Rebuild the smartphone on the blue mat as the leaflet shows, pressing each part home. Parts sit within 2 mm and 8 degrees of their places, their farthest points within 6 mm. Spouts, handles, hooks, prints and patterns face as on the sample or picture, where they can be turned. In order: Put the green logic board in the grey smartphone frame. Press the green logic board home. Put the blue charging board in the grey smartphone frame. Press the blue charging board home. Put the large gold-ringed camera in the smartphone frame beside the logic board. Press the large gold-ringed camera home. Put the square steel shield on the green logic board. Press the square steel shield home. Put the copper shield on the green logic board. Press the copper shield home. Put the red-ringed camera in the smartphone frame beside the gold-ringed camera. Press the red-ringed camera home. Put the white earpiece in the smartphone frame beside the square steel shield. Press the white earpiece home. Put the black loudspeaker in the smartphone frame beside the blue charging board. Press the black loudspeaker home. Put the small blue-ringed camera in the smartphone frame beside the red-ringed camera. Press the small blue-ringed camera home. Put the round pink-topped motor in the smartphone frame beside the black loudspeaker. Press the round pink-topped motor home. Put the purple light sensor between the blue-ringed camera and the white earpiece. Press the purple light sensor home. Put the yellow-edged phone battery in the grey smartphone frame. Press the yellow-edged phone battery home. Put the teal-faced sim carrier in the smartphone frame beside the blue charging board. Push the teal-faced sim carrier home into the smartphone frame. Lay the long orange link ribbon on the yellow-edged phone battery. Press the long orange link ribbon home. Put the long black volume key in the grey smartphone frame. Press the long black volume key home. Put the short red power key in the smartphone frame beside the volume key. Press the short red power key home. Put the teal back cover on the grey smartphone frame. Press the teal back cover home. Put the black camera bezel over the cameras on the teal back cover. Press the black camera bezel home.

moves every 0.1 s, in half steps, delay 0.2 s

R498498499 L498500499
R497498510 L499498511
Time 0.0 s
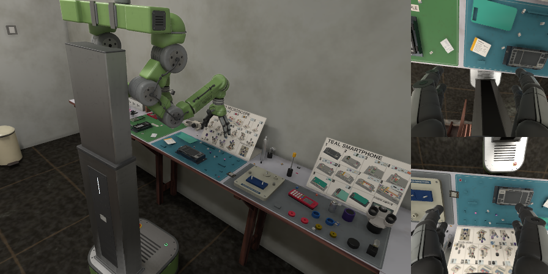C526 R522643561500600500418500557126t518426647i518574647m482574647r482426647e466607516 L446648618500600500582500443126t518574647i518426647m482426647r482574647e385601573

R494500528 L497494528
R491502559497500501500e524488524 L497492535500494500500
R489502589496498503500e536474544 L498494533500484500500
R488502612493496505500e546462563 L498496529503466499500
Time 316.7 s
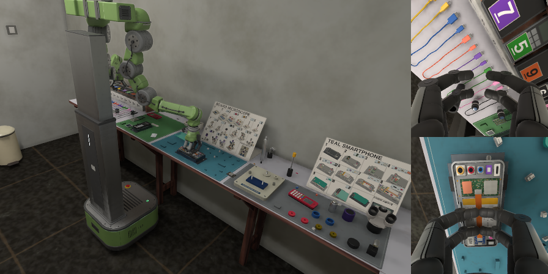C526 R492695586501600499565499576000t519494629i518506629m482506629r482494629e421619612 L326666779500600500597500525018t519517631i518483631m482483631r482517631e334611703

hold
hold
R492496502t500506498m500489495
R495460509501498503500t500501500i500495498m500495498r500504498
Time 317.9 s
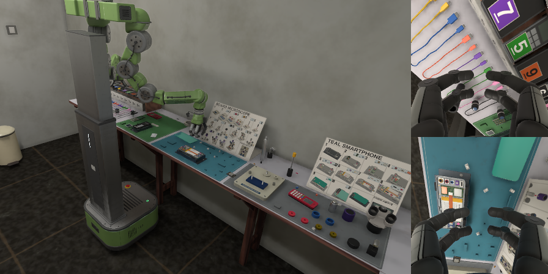C526 R500674609502600498548501588029t519477632i518522631m482522631r482478631e422614614 L326666779500600500597500525018t519517631i518483631m482483631r482517631e334611703

R505474623501460498500
R492480625501458498500
R483488627502458496500
R474496626502456496500
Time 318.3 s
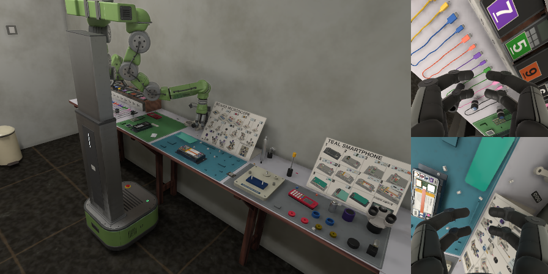C526 R504668634503600498523501597030t519477631i518523631m482523630r482477631e427612618 L327666779500600500597500525018t519517631i518483631m482483631r482517631e334611703

R468504624504456497500
R461510620503456499500
R456516617503456499500
R452522615504456497500
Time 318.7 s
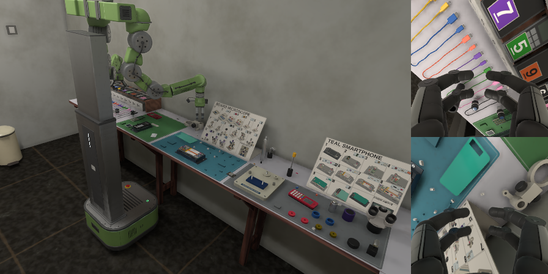C526 R499666660505600499493501600030t519477631i518523631m482523630r482477631e429612624 L326666779500600500597500525018t519517631i518483631m482483631r482517631e334611703

R447530612504456497500
R442536610504458497500e499500536
R437540605504460497500
R437540602504460497500
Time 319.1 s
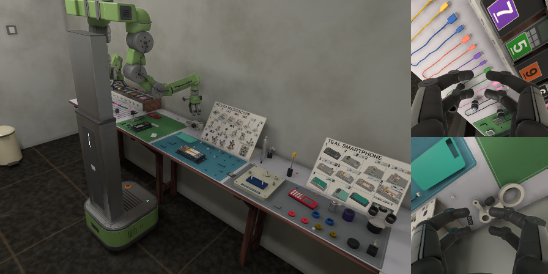C526 R490671685507600502463501593030t519477631i518523631m482523630r482477631e430613631 L326666779500600500597500525018t519517631i518483631m482483631r482517631e334611703

R435542601503464499500
R438544600504466500500
R437546598504470500500
R437544593504472500500
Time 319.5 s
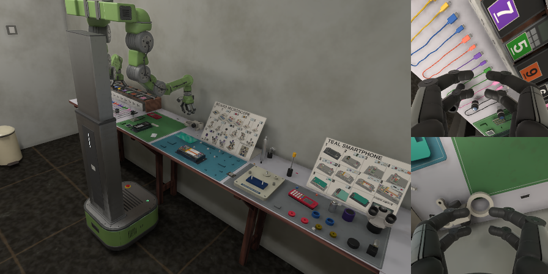C526 R477679706507600504439501579030t519477631i518523631m482523630r482477631e429613640 L326666779500600500597500525018t519517631i518483631m482483631r482517631e334611703

R443542581504478500500
R454542566503484499500
R468540544503490499500
R481534526
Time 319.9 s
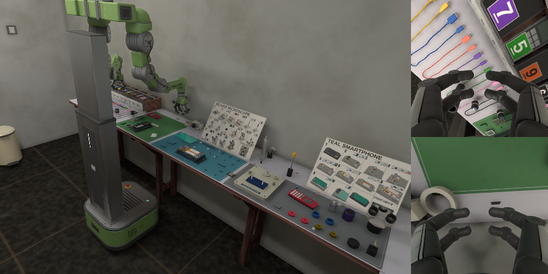C526 R464688726506600506425501566030t519477631i518523631m482523630r482477631e429611652 L326666779500600500597500525018t519517631i518483631m482483631r482517631e334611703

R493524510
R499514502
R500508496
hold
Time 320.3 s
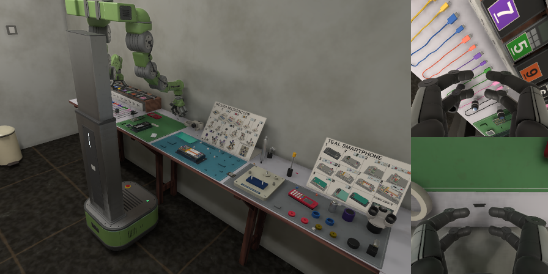C526 R459695733506600507422501562030t519477631i518523631m482523630r482477631e429610659 L326666779500600500597500525018t519517631i518483631m482483631r482517631e334611703

R501500498
R501500498
hold
hold
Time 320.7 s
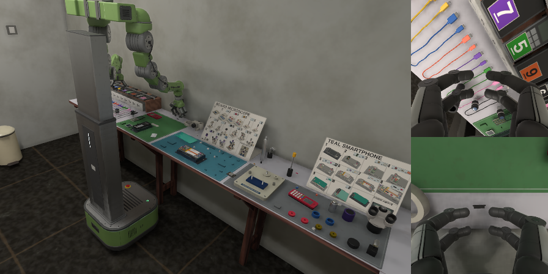C526 R459697733506599508422500562030t519477631i518523631m482523630r482477631e429610659 L326666779500600500597500525018t519517631i518483631m482483631r482517631e334611703

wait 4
R502498496
hold
hold
R499498497
R499500497
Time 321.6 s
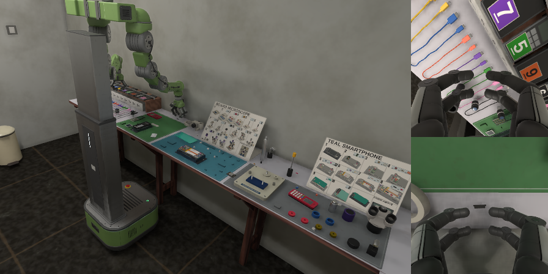C526 R460697733506599508422500562030t519477631i518523631m482523630r482477631e429610659 L326666779500600500597500525018t519517631i518483631m482483631r482517631e334611703

R501506498500502500500
R503514499500504500500
R503520499500504500500
R502522496
R501516498502502501500
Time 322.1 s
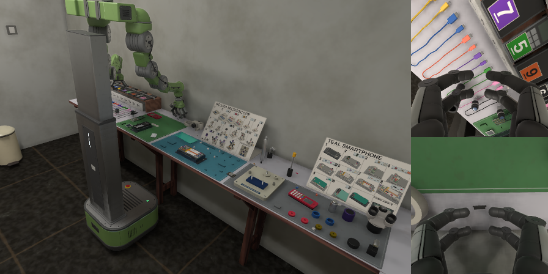C526 R460699733506600507423500564030t519477631i518523631m482523630r482477631e430610660 L326666779500600500597500525018t519517631i518483631m482483631r482517631e334611703

R500512496
R501504498
hold
hold
